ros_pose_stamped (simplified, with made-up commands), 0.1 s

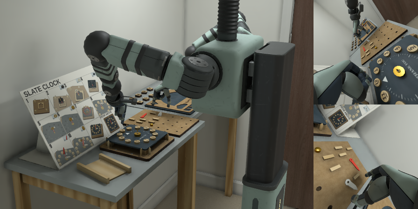R 470 -341 59, 0 0 -100, 98 17 0, 39, tips 14 6 105, 12 79 107, 6 37 62, -8 33 56. L 476 -23 85, 1 0 -100, -34 94 -1, 0, tips 18 -37 67, 14 -41 104, 5 -36 62, -8 -34 55. Base. Camera -424 1337 741, 45 -83 -34, -88 -48 0
right_pose: {position: {x: 0.4699, y: -0.3410, z: 0.0592}, orientation: {x: -0.643, y: -0.766, z: 0.002, w: 0.002}}
right_gripper: {position: 0.0389}
right_thumb: {thumb_x: 0.0136, thumb_y: 0.0064, thumb_z: 0.1048}
right_index: {index_x: 0.0124, index_y: 0.0790, index_z: 0.1067}
right_middle: {middle_x: 0.0056, middle_y: 0.0368, middle_z: 0.0622}
right_ring: {ring_x: -0.0084, ring_y: 0.0335, ring_z: 0.0557}
left_pose: {position: {x: 0.4757, y: -0.0230, z: 0.0848}, orientation: {x: -0.172, y: 0.985, z: -0.002, w: 0.007}}
left_gripper: {position: 0.0000}
left_thumb: {thumb_x: 0.0180, thumb_y: -0.0372, thumb_z: 0.0673}
left_index: {index_x: 0.0144, index_y: -0.0405, index_z: 0.1044}
left_middle: {middle_x: 0.0047, middle_y: -0.0362, middle_z: 0.0624}
left_ring: {ring_x: -0.0081, ring_y: -0.0339, ring_z: 0.0552}
base: {forward: 0.0000, left: 0.0000, turn_left: 0.000}

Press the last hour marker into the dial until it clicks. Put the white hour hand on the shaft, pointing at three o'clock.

right_pose: {position: {x: 0.4698, y: -0.3410, z: 0.0591}, orientation: {x: -0.643, y: -0.766, z: 0.002, w: 0.002}}
right_gripper: {position: 0.0597}
right_thumb: {thumb_x: 0.0131, thumb_y: -0.0103, thumb_z: 0.1036}
right_index: {index_x: 0.0126, index_y: 0.0887, index_z: 0.1039}
right_middle: {middle_x: 0.0052, middle_y: 0.0365, middle_z: 0.0628}
right_ring: {ring_x: -0.0084, ring_y: 0.0335, ring_z: 0.0558}
left_pose: {position: {x: 0.4758, y: -0.0229, z: 0.0848}, orientation: {x: -0.172, y: 0.985, z: -0.002, w: 0.007}}
left_thumb: {thumb_x: 0.0180, thumb_y: -0.0373, thumb_z: 0.0673}
left_index: {index_x: 0.0144, index_y: -0.0406, index_z: 0.1044}
left_ring: {ring_x: -0.0082, ring_y: -0.0335, ring_z: 0.0556}
base: {forward: -0.0001, left: 0.0001, turn_left: 0.000}
